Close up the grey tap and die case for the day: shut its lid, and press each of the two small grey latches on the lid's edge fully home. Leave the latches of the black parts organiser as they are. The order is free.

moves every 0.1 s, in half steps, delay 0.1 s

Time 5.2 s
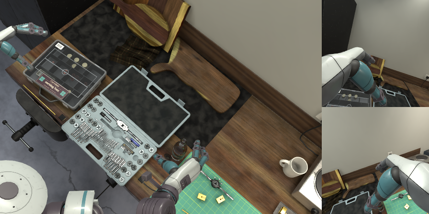C566 R530753321488568572596489527119t521486652i530630654m506630655e553803208 L401759419583554488469527409119t521514652i530370654m506370654e297839375

hold
R500498500 L500498500
R499490498e499492498 L500490500e489484494
R499480498e500482496 L499480498e482468488
R498472496e500472496 L498468496e482458488
R500466496e501466497 L500462496e486454488
R502458499e501458497 L499456498e489448489
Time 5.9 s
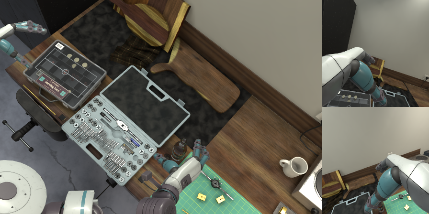C566 R530749321488568572596489527119t521486652i530630654m506630655e553799207 L401755419583554488469527409119t521514652i530370654m506370654e294833373

R501452502e502452499 L500450500502500499500e490444491
R500460500e502460499 L500460500e492454492
R500468500502500499500e503468497 L500468500e494464492
R500464500e503464497 L500464500e494458492
R500458500e504458498 L500458500e494452492
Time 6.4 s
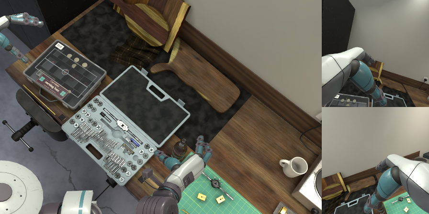C566 R530738320488568572596488527119t521486652i530630654m506630655e554788207 L401744418583554488469528409119t521514652i530370654m506370654e292820371

R500458500e502456499 L498456501e494452492
R499458498e502458499 L499456498e497452493
R499460498e504460498 L499460498e497454493
R500458500e504458498 L500458500e496452491
R500456500e504454498 L500456500e496450491
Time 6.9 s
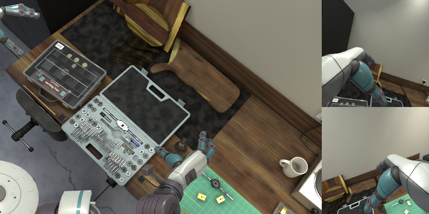C566 R530726320488568573596488527119t521486652i530630654m506630655e554777206 L401732418583554488469528409119t521514652i530370654m506370654e291807369

R500454500e503454497 L499452498e496448491
R499456498e503458497 L499456498e496450491
R499460498e503460497 L499460498e496454491
R501462497e503462497 L502460499e498456490
R502462499503500501500e505462496 L502460499503500501500e498454490
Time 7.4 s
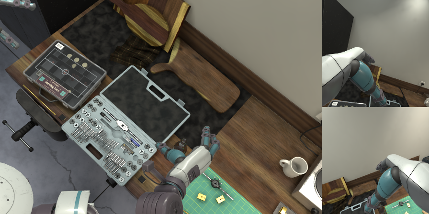C566 R530714320488568573596488527119t521486652i530630654m506630655e555764206 L401720418583554488469528409119t521514652i530370654m506370654e290793366

R502460499e505458496 L499458498e497452488
R499458498e505454496 L499454498e496450486
R499458498e505452496 L499456498e496450484
R499456498e507452495 L499456498e497448484
R499456498e507450495 L499454498e497446482
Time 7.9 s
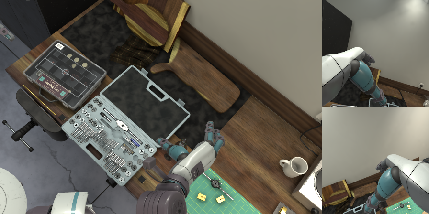C566 R530703319488567573596488527119t521486652i530630654m506630655e556752205 L401708417583555489469529409119t521514652i530370654m506370654e289780363

R502458499e506450493 L500458500e496448480
R502460499e508450492 L500460500e498450479
R500460500e508450492 L500462500e499450477
R498462501e510448492 L501464502e498452475
R500468504e510450493 L498474505e499458472
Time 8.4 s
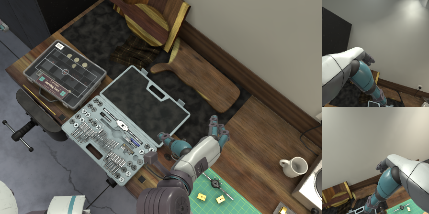C566 R530692319488567573596488527119t521486652i530630654m506630655e558738203 L401696417583555489469529409119t521514652i530370654m506370654e289765358

R500476506500500500500e510456493 L499482507498498501500e498464470
R499488509497500499500e507466497 L499498509e500478478
R499498509e502482499 L500508511497500499500e499496492
R499502509
L499498503
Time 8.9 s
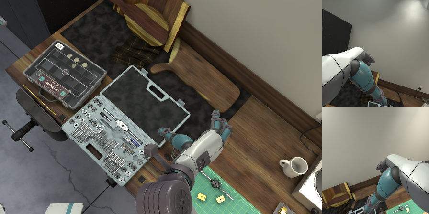C566 R530687321488568572596488527119t521486652i530630654m506630655e560728201 L401693419583554488469527409119t521514652i530370654m506370654e289758352

hold
hold
R496512517498500516500t500501500i500499500m500499500
R489528546497498534500t500504501i500496501m500496500
R488542575494498548500t500507501i500493501m500492500
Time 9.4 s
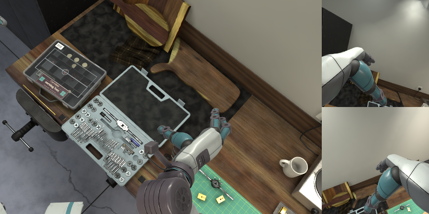C566 R529688323485568572596493527119t521487652i530629654m506630654e560727203 L401693419583554488469527409119t521514652i530370654m506370654e289758352

R491550586494500559500t500509501i500491501m500490500
R491554586496502562500t500510500i500490500m500489500
R492554579498504562500t500511500i500490500m500489500
R492554575495506561500t500511500i500490500m500490500
R489556576495506561500t500511500i500490500m500490500
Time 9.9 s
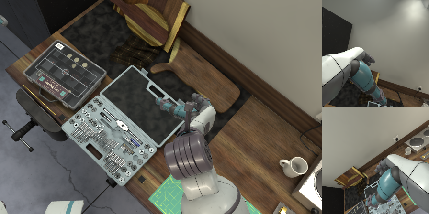C566 R525701345452554569586544526093t522501653i530614655m506615654e567731219 L401693420583554488469527409119t521514652i530370654m506370654e289758352

R484558581498508562500t500511500i500490500m500490500
R482560581498508562500t500511500i500490500m500489500
R481560579498508562500t500510500i500490500m500489500
R483560572500510561500t500509500i500489500m500489500
R484562565501512560500t500509500i500489500m500489500
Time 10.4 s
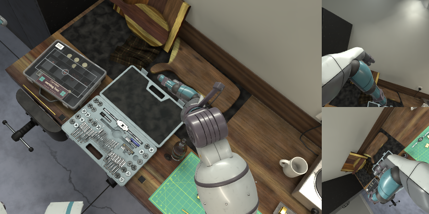C566 R519715367433522571548586519060t522518653i530598655m506598655e570737227 L401693420583554488469527409119t521514652i530370654m506370654e289758352

R486562560501514560500t500509500i500489500m500489500
R489564557501516560500t500509500i500494500m500489500
R488566555501518560500t500510500i500493500m500495500
R488566553503520559500t500500499i500496499
R482566551503522559500t501508498i500490498m500496499 L500500500
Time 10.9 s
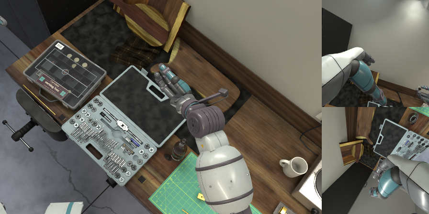C566 R515731384441484580495599516031t522532653i530584655m506582655e571740228 L401693419583554488469527409119t521514652i530370654m506370654e289758352

R479562548503524558500t500501500i500499500m500498500
R477558544503524553500t500502501
R483542531503520538500t499500500i500501500m500499500
R488526518501514523500t500509498i500494498m500497499
R492518512501510517500t500501500i500501500m500501500
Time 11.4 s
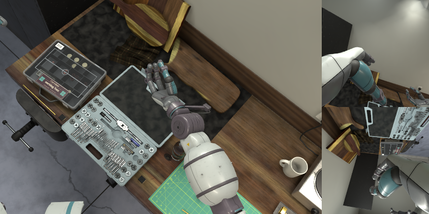C566 R511745398473460588452585523024t522535653i530580654m506580654e572741235 L401693419583554488469527409119t521514652i530370654m506370654e289758352

R491516510503508516500i500503501
R492516512502508514500
R493518514502508514500
R491522515501510519500
R488532518502514525500
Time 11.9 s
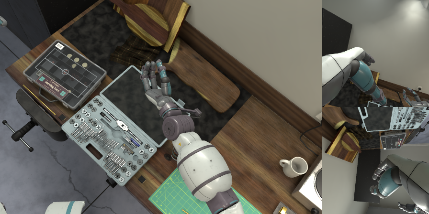C566 R510750401487456589442576529023t522537653i530580655m506580654e572737240 L401693419583554488469527409119t521514652i530370654m506370654e289758352

R488540523502518532500
R489548524502520536500
R491556525505524543500
R490566528507528552500
R483568531508528555500
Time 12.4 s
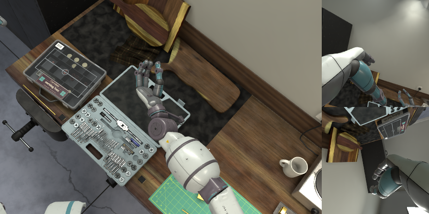C566 R508761407517455587427554542024t522536653i530580655m506581654e574741253 L401693419583554488469527409119t521514652i530370654m506370654e289758352

R477566533508528555500
R475564532508528555500
R474562531509528557500
R480562526509528557500e466614579
R488562523508528555500
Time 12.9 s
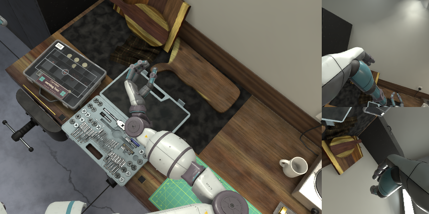C566 R506779416559470575424510564024t522536653i530580655m506581654e571769277 L401693419583554488469527409119t521514652i530370654m506370654e289758352

R495560519508530555500
R499558518508530555500
R499560518508530555500
R499558518508532555500
R500556520508532555500
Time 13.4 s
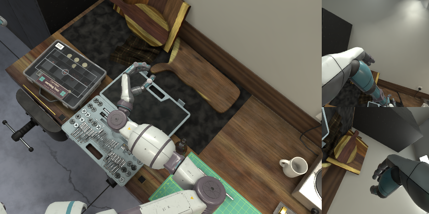C566 R506798420584505554449471581024t522536653i530580655m506581654e559795292 L401693419583554488469527409119t521514652i530370654m506370654e289758352

R503558523508530555500e445568540
R509560522508528555500e451558534
R516560523508528555500e454552526
R523564523508528555500e458550518
R528560525510528554500e463542511
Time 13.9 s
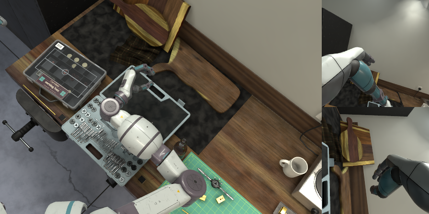C566 R508817424582548532495451587024t522536653i530580655m506581654e546813301 L401693419583554488469527409119t521514652i530370654m506370654e289759352

R532566524510528554500
R535566522508528555500
R537566521508528555500
R535562520509528553500
R527556517510524544500e477528497
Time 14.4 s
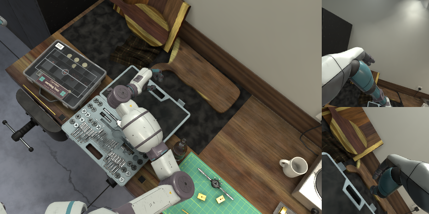C566 R516837430554583517544455578024t522536653i530580655m506581654e536825303 L401693419583554488469527409119t521514652i530370654m506370654e289758352

R518542512507518532500
R509522507503508518500
hold
R500498500502500499500
hold
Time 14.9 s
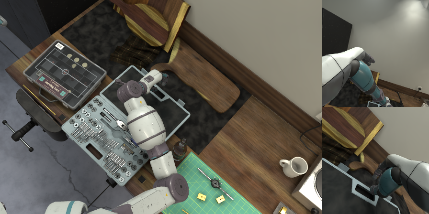C566 R520847432532593515564466569024t522536653i530580655m506581654e532830302 L401693419583554488469527409119t521514652i530370654m506370654e289758352

hold
R501506517490500508500
R504514529479502517500
R509532531475502523500
R514550522477500523500
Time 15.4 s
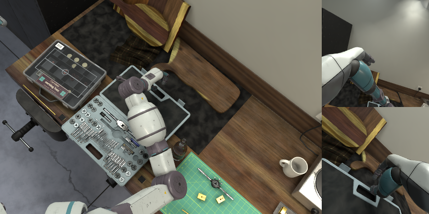C566 R520848435527596509566475571024t522536653i530580655m506581654e530829307 L401693419583554488469527409119t521514652i530370654m506370654e289758352

R512550512485500515500
R506540504492500508500
R502532499497500503500
R500526500t500501500i500498500m500498500
R500518500t500504500i500495500m500495500
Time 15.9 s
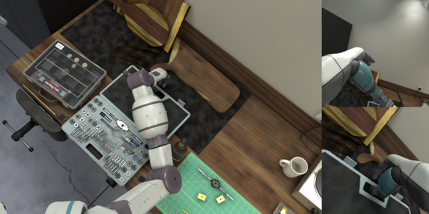C566 R521860438515599495568493573024t522536653i530580655m506581654e525830311 L401693419583554488469527409119t521514652i530370654m506370654e289758352

R500512500i500495500
Rt500504500i500494500m500495500
Rt500505500i500494500m500495500
Ri500494500m500495500
Rt501505500i500494500m500495500
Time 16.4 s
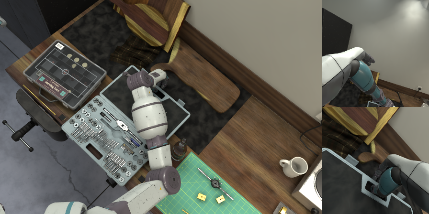C566 R521862438514599495568493573014t521539653i530573655m506574655e525831311 L401693419583554488469527409119t521514652i530370654m506370654e289758352

R504512500t501507500i500499500m500499500
Rt501508499i500500499m500500499
R504510498t501510499
R504498498505500496500t501510498e510496493
R502482499508500492500t500510499
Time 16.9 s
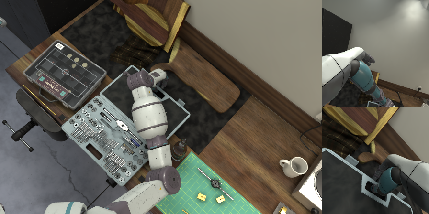C566 R521862438514599495568494573011t521540655i530572655m506573655e525831311 L400693419583554488469527409119t521514652i530370654m506370654e289759352

R499462498512500488500t500507498i500497499
R496446495517500484500t501511496i500494498m500497499
R493434490522500480500t502516494i500492497m500496498
R487426486523500477500t502516495
R483426481525500477500
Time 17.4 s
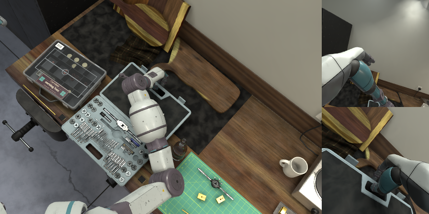C566 R520851437525596508566477571008t521543654i530571654m506572654e529830307 L401693419583554488469527409119t521514652i530370654m506370654e289758352

R480426478527498476500e523492477
R476428473529498477500e524492475
R472428469532496478500e521494472
R467432464531496476500e520498470
R464436461531496476500e517498473
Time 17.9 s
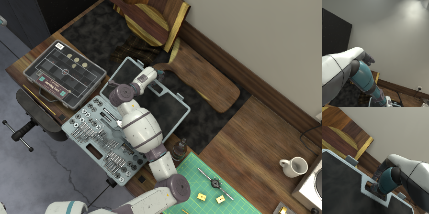C566 R515831431544584532557446561008t521543654i530570654m506571654e534828300 L401693419583554488469527409119t521514652i530370654m506370654e289758352

R461442458532494478500e516500471
R458446457532494478500e514500472
R454452452531494476500e511502474
R452454449531494476500e509502475
R448458444529494477500e509502475
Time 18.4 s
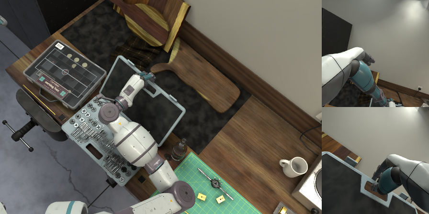C566 R505814420558559556540419543008t521543654i530571654m506571653e538828293 L401693419583554488469527409119t521514652i530370654m506370654e289758352

R443464442529492477500e508504477
R438468435529492477500e505506476
R436476429529492477500e503510475
R430482427529490477500e502510473
R430492426527490478500e498512475
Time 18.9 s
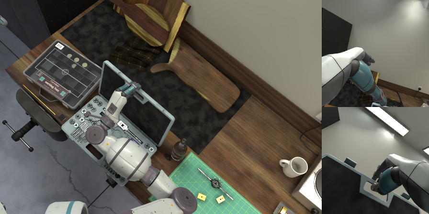C566 R490804404563528572519404521008t521543654i530571654m506571653e540830286 L401693419583554488469527409119t521514652i530370654m506370654e289758352

R430500427521490483500e495516478
R434506430512490488500t501512497i499494498m500498500e491518478
R437514433508488494500t501504499i500498500m500499500e492516475
R441520438507486495500t501500500i501500500m500500499e495512474
R447528442504484498500t501500500i501501500m500501500e497512473
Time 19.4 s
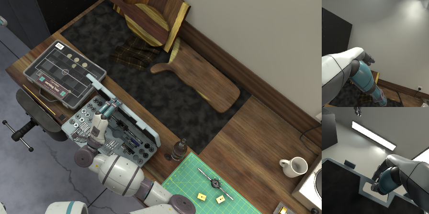C566 R472803384558507581505400505009t520542654i530571654m506572654e539834279 L401693419583554488469527409119t521514652i530370654m506370654e289758352

R451532447500484500500i500501500e497512473
R458532452498486501500t500500499i499500500m501500500e497510473
R462532455499486503500t500498499i500502499m500501499e498508475
R464534456499486503500t500493499i500506499m500505499e498506475
R468534459497488503500t500491500i500510500m500510500e496508476
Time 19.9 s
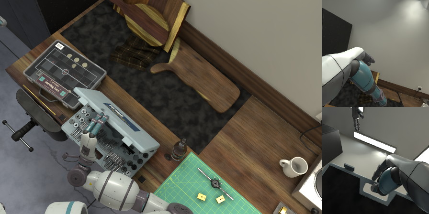C566 R459810370547505588504400504014t521541654i530574655m506576654e538836272 L401693419583554488469527409119t521514652i530370654m506370654e289758352

R471534462492492508500t501490500i500511500m500514500e488516477
R472536464488498512500t501491499i500510500m500513500e477526477
R473542466484500513500t501494499i500506500m500505500e470532476
R473546468483500516500m500499501e469532474
R476558469481500517500e470530469
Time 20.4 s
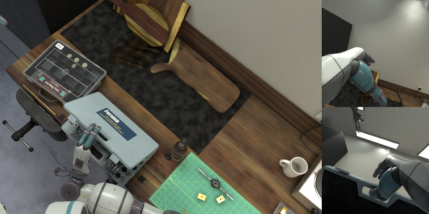C566 R451820360541516590512401512046t521524653i530589654m506592654e534842265 L401693419583554488469527409119t521514652i530370654m506370654e289758352

R479560472482500519500e472526470
R485566476480500519500t500504500e477520471
R489568479478500520500t500505500e479518472
R491564484481500517500e485512476
R493558488482500514500t499505500e488510481
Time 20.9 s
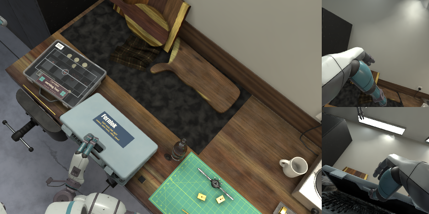C566 R446838353536538585528409529045t522524653i530589654m506589654e528848257 L401693419583554488469527409119t521514652i530370654m506370654e289758352

R495544487485500511500e491506484
R494530485490500508500t499504499
R491518484
R487514484
R486510487
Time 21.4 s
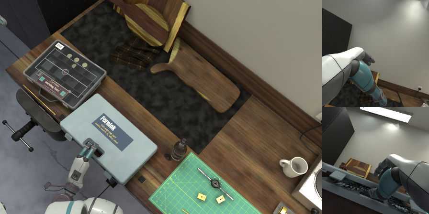C566 R444850349532550581536415538042t521527653i530589654m506589654e525850253 L401693419583554488469527409119t521514652i530370654m506370654e289758352

R486508487t501502500e481514475
R485508485e476514464
R483508481e476514464
R481506480t500499500
R482510477t500498500
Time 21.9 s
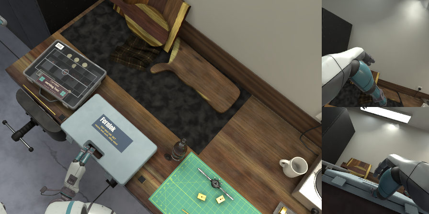C566 R440852345532550581536415538040t521529653i530589654m506589654e520853246 L401693419583554488469527409119t521514652i530370654m506370654e289758352

R487504486
R494502496
hold
hold
hold
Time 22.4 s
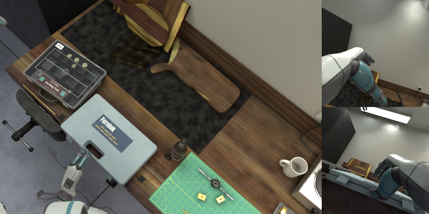C566 R437853342532550581536415539042t521527653i530589654m506589654e517855244 L401693419583554488469527409119t521514652i530370654m506370654e289758352

hold
hold
hold
hold
hold
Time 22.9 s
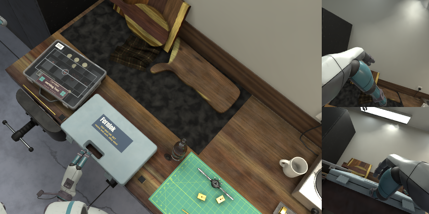C566 R437853342532550581536415539042t521527653i530589654m506589654e518855244 L401693419583554488469527409119t521514652i530370654m506370654e289758352

hold
R525508468500502500500
R552512437
R567508422500502500500e571442453
R573502421e575434456
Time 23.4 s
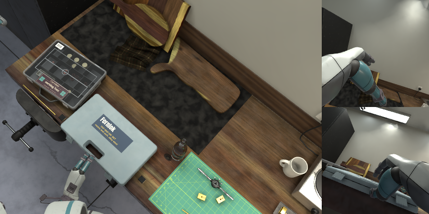C566 R442855335532550580536415539042t521527653i530589654m506589654e523850239 L401693420583554488469527409119t521514652i530370654m506370654e289758352

R573500432e566430440
R570502449e550434427
R555500477e532450441
R541500500500502500500e521468474
R527500513
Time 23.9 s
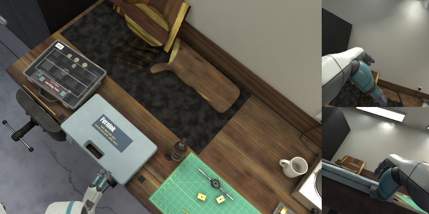C566 R460855320532550580536415539042t521527653i530589654m506589654e539833224 L401693419583554488469527409119t521514652i530370654m506370654e288758352

R520500516
R515500515
R510500513
R504498505t500501500
R499500498
